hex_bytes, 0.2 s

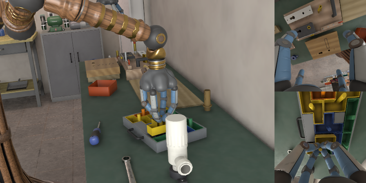R 45 462 1094, 0 100 0, 93 0 -36, 7, tips 0 -12 178, 13 -1 179, 0 14 178, -13 0 179. L -190 226 2078, 0 100 0, 59 0 -81, 195, tips 0 110 179, 110 0 179, 0 -110 179, -110 0 179. Base. Camera 551, -3 31 95, 100 8 0

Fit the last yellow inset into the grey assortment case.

7FD7F983C7EE7FE7F2FFF800800800800800800800800800800800800800800800800800800000800800800800800800800800800800800800800800800
